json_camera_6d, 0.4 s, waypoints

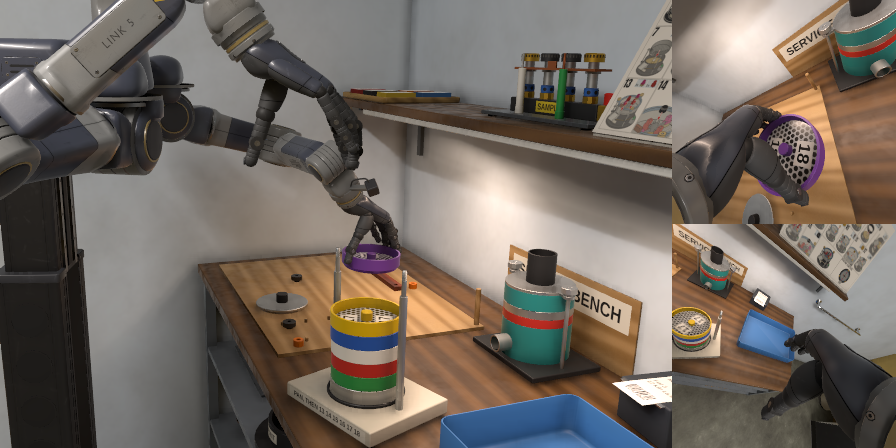R -42 -80 811, -2 97 24, 100 0 9, 96, tips 15 -12 123, 21 106 124, 4 106 125, -13 107 122, -28 104 102. L 79 66 1445, -1 97 24, -78 14 -61, 96, tips 15 22 119, 22 -114 121, 4 -112 123, -12 -109 121, -28 -101 104. Base. Camera 589, 2 -97 -24
{"right": {"position": [-0.042, -0.080, 0.811], "rotation": [-0.088, -0.239, 0.967, 0.996, -0.004, 0.090], "gripper": 0.096, "thumb": [0.015, -0.012, 0.123], "index": [0.021, 0.106, 0.124], "middle": [0.004, 0.106, 0.125], "ring": [-0.013, 0.107, 0.122], "little": [-0.028, 0.104, 0.102]}, "left": {"position": [0.079, 0.066, 1.445], "rotation": [0.629, 0.194, -0.753, -0.777, 0.139, -0.613], "gripper": 0.096, "thumb": [0.015, 0.022, 0.119], "index": [0.022, -0.114, 0.121], "middle": [0.004, -0.112, 0.123], "ring": [-0.012, -0.109, 0.121], "little": [-0.028, -0.101, 0.104]}, "base": [0.000, 0.000, 0.000]}

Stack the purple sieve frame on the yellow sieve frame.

{"right": {"position": [-0.042, -0.080, 0.811], "rotation": [-0.090, -0.236, 0.968, 0.996, -0.004, 0.092], "gripper": 0.096, "thumb": [0.015, -0.012, 0.123], "index": [0.021, 0.106, 0.124], "middle": [0.004, 0.106, 0.125], "ring": [-0.013, 0.107, 0.122], "little": [-0.028, 0.104, 0.102]}, "left": {"position": [0.107, 0.049, 1.383], "rotation": [0.432, 0.222, -0.874, -0.902, 0.089, -0.423], "gripper": 0.096, "thumb": [0.014, -0.001, 0.125], "index": [0.020, -0.095, 0.127], "middle": [0.005, -0.104, 0.125], "ring": [-0.012, -0.103, 0.122], "little": [-0.028, -0.100, 0.104]}, "base": [0.000, 0.000, 0.000]}
